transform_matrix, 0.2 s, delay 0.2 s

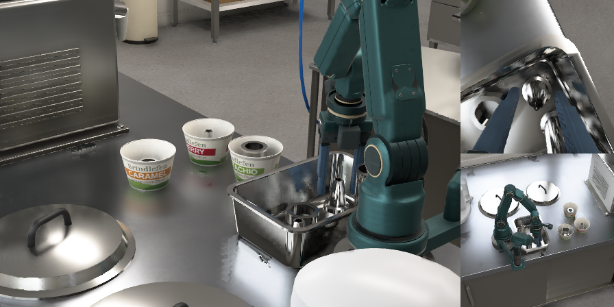R 200 -105 46, 11 -7 -99, -55 -84 0, 45. Camera -610 762 640, 72 -56 -42, -61 -79 2
matrix: 0.832 -0.545 0.105 0.200 -0.541 -0.838 -0.067 -0.105 0.125 -0.001 -0.992 0.046; gripper: 0.045

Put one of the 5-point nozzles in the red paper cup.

matrix: 0.832 -0.544 0.108 0.200 -0.540 -0.839 -0.068 -0.105 0.128 -0.001 -0.992 0.034
